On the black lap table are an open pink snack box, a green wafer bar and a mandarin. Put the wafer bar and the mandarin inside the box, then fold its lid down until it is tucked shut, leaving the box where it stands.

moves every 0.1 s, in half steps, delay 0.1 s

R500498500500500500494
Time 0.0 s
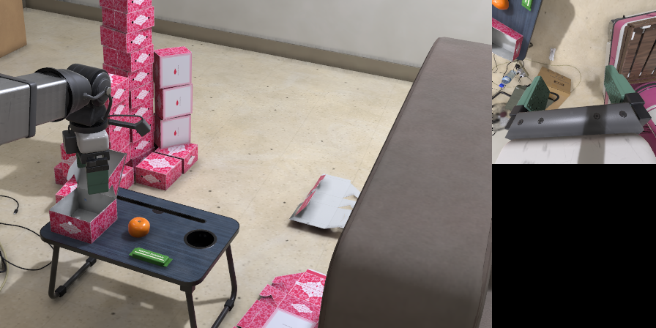C529 R434671535500600500539500408094e425617512

R507516511500508500500
R515542530500520500488
R523568547502528501500
R525584559502532501494
R528590562500532500500
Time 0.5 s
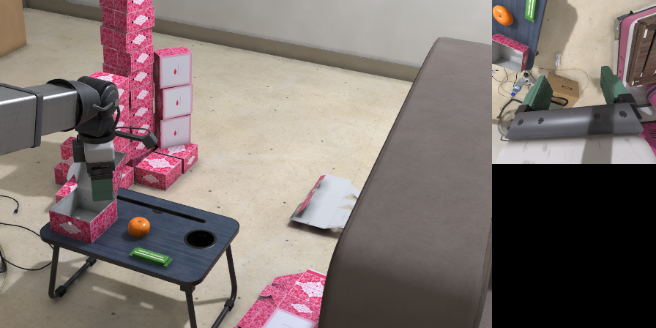C529 R438684544500600500522500402076e429629521

R528592564500530500495
R528592562500528500500
R528592562500526500495
R528592562500526500500
R528592564502526501494
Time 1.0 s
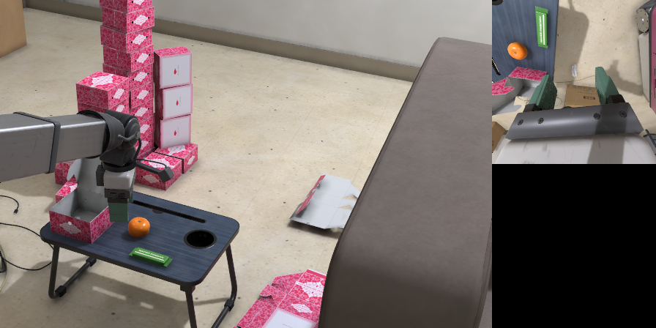C529 R445709560500600500497500400066e436651538

R527592561502528501500
R527592561500530500494
R526588557500530500500
R523580554500530500500
R519562540500526500500
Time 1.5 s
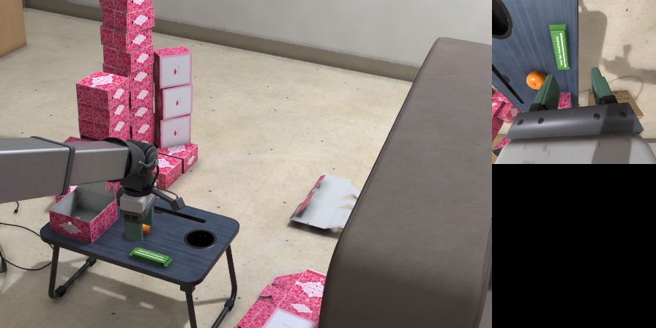C529 R451731574500600500474500404054e442670551

R512542527500518500500
R508520515502510501500
R502506507502504501497
hold
hold
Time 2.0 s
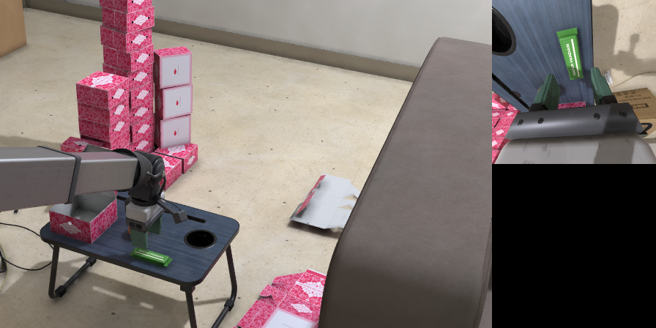C529 R453739580499600500462500407054e445679558

R501498498
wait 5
R501494498
hold
hold
hold
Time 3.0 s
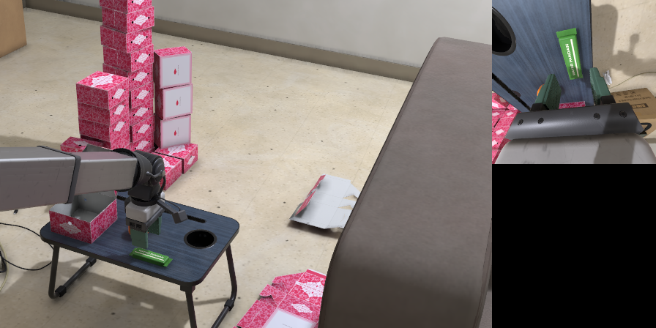C529 R454739579500600500462500407051e445679558

R507516498500500500497
R513534498498500499500
R513540498
R509534499501500498497
R504528499
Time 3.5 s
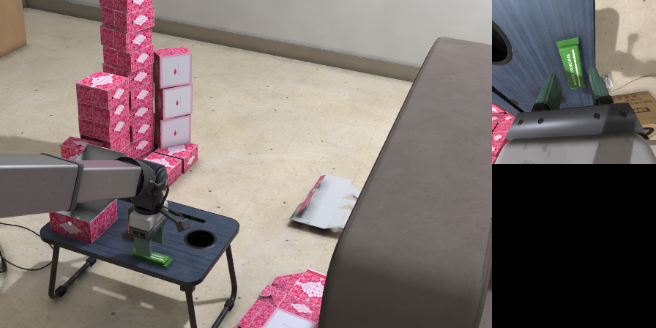C529 R456746579500600500462500407045e447686558

R502526501500500500497
R500522500
R501518498
R501510498
R500502500
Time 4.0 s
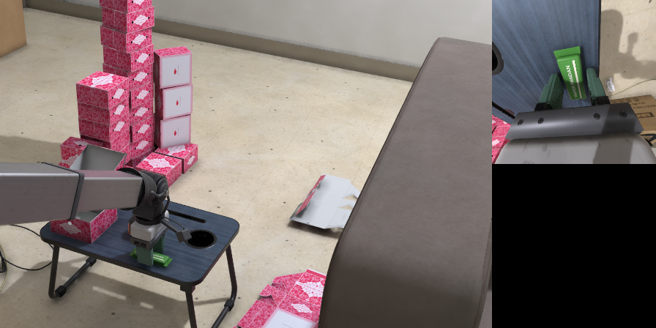C529 R456752579500600500462500407042e447692558

hold
R500496500500500500497
hold
hold
R500496500500500500497
hold
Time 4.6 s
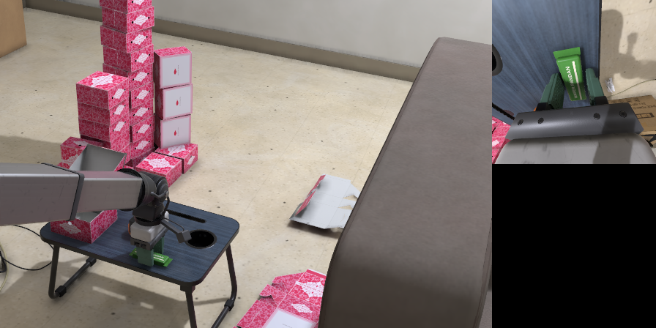C529 R456752579500600499462500407036e447691558

R500498500500500500497
hold
R500498500502500501497
hold
R501496498500500500497
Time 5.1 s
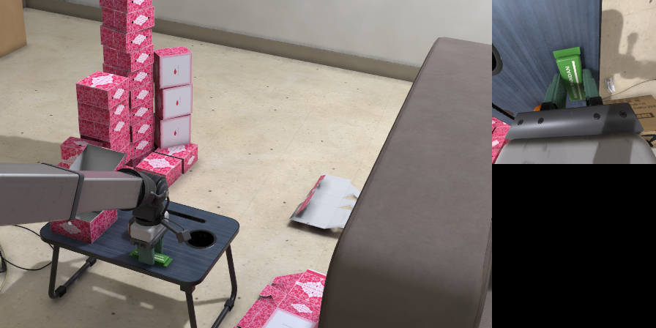C529 R456752579500600500462500407030e447691558

hold
R500498500
hold
hold
R492468504
R482440509
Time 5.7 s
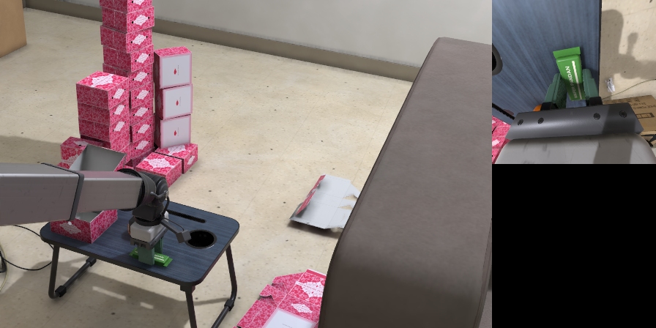C529 R455750579500600500462500407029e446690558

R458426518
R438430528
R420438539
R414450546
R409460553
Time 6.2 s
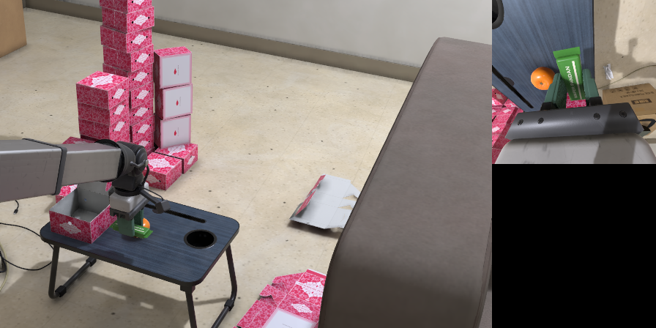C529 R439734587501600500462500407029e431675565

R409468555
R408478557
R409484555
R416492551501502503500
R427500544
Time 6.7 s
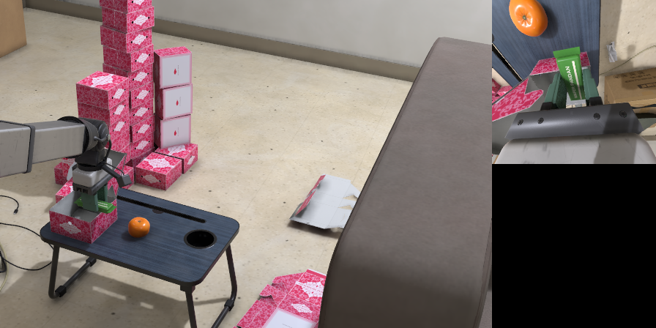C529 R418729600501600499462500407029e414671576

R448508531
R466510521
R485506508
R495500503
hold
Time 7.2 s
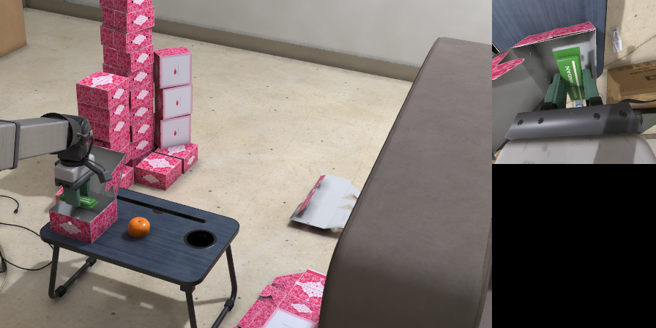C529 R407732606500600500461500408029e404673583

hold
R501522498
R501548498501498498500
R501564498
R501562498
R501554498
